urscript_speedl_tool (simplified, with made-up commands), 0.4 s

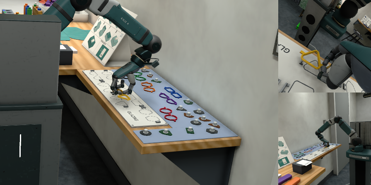R -3 620 1720, 2 100 -9, -96 0 -28, 0, tips 18 37 106, 19 54 107, 6 45 63. Base. Camera 653, 4 33 94, 99 -11 0

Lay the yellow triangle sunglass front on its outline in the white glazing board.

speedl(in_tool([-0.048, 0.002, 0.041, 0.04, 0.04, -0.06]), a=5)
rq_move(255)
set_thumb([0.000, 0.000, 0.000])
set_index([0.000, 0.000, 0.000])
set_middle([0.000, 0.000, 0.000])
set_base([0.000, 0.000, 0.000])
